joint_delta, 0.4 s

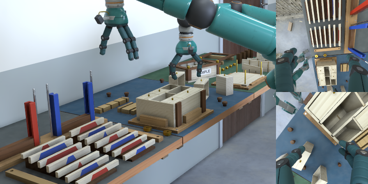R joints 118 59 -79 96 101 -88 31, 526 -123 144, 1 1 -100, 84 54 1, 90, tips 0 -54 146, 12 53 147, -12 53 147. L joints 136 62 -91 40 -75 109 -16, 621 364 328, 0 0 -100, 91 -41 0, 126, tips 0 75 145, 12 -74 147, -12 -74 147. Torso joints 391. Base. Camera 24 1688 598, 36 -89 -27, -93 -36 -5

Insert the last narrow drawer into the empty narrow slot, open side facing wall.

R469671507642509510730501t500500500i500500500m500500500 L500500500501500500501500 B500500500
